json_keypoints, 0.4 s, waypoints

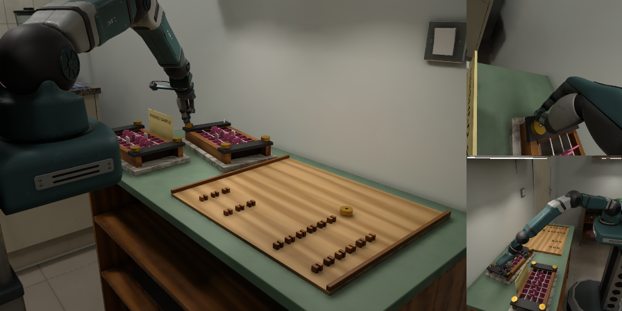R 650 483 904, 5 3 -100, 78 63 6, 0, tips 21 46 119, 16 58 126, 7 44 68. Base. Camera -125 -663 1254, 61 72 -33, 76 -65 -1
{"arm": {"points": [644.2, 479.3, 1023.6, 642.5, 476.4, 903.2, 658.0, 488.9, 904.3], "thumb": [21.1, 45.6, 119.2], "index": [15.7, 57.8, 126.3], "middle": [6.7, 44.0, 68.3]}, "base": [0.0, 0.0, 0.000]}

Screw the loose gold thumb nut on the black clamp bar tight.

{"arm": {"points": [644.3, 476.6, 1019.2, 629.8, 462.9, 898.1, 670.0, 495.2, 900.6], "thumb": [13.2, 10.6, 124.1], "index": [14.0, 75.1, 127.1], "middle": [6.3, 43.6, 71.9]}}
